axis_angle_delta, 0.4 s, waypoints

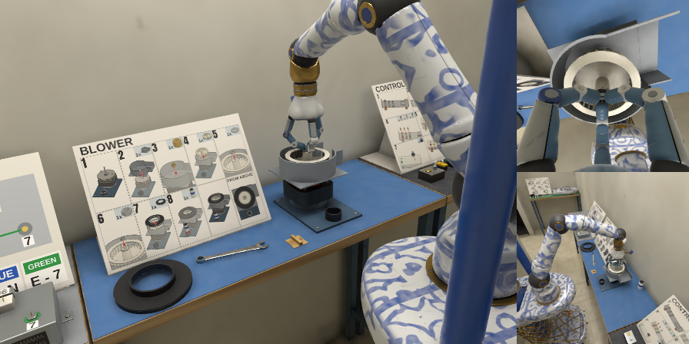R 540 93 987, -1 -1 -100, -59 -81 1, 8, tips 0 -13 132, 10 5 132, -11 5 132. Base. Camera -359 518 1351, 88 -28 -39, -33 -94 -7

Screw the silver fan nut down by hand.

position: 0.0 -0.1 -0.1; rotation: -0.01 0.00 -1.00 30.6; gripper: 0.0; thumb: 0.0 0.6 -0.3; index: -0.7 -0.4 -0.5; middle: 0.7 -0.4 -0.5
base: 0.0 0.0 0.0
